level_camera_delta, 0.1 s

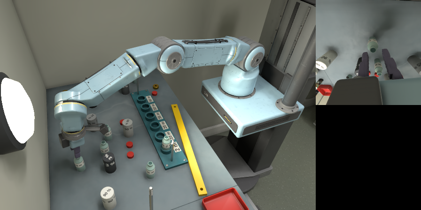R -265 636 491, -11 99 -8, -58 0 82, 30. Camera 736, 0 65 76, 100 0 0

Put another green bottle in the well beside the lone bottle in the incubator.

R501515499
